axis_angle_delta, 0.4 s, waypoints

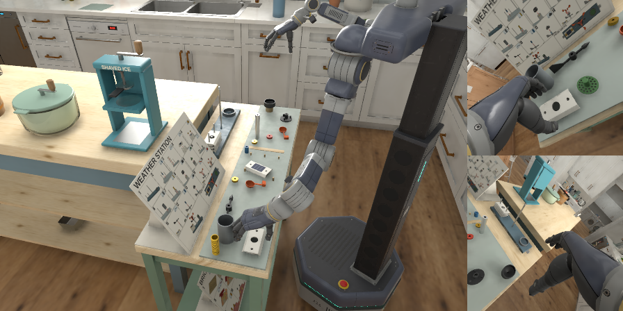R 584 -115 1118, 10 14 -99, 57 80 17, 96, tips 15 -12 123, 21 106 124, 4 106 125, -13 107 122, -28 104 102. L 96 625 859, 1 0 -100, -88 -48 -1, 71, tips 15 -4 124, 21 -90 126, 4 -89 125, -13 -90 122, -28 -92 108. Base. Camera -356 1167 1705, 56 -57 -61, -73 -69 -2

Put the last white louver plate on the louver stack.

right position: 0.0 0.0 0.0
left position: -0.1 0.0 -4.0; rotation: -0.16 0.09 -0.98 0.5; thumb: 0.0 0.0 0.0; index: 0.0 0.0 0.0; middle: 0.0 0.0 0.0; ring: 0.0 0.0 0.0; little: 0.0 0.0 0.0
base: 0.0 0.0 0.0
